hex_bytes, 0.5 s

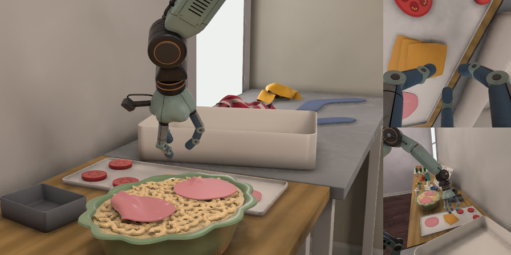R -35 296 1115, 4 90 44, 45 -40 79, 39, tips 0 -27 147, 23 13 146, -24 14 146. Base. Camera 385, 0 23 97, 100 0 0

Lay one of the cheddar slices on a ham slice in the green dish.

7E98718A48517B4C88BA3800800800800800800800800800800800800
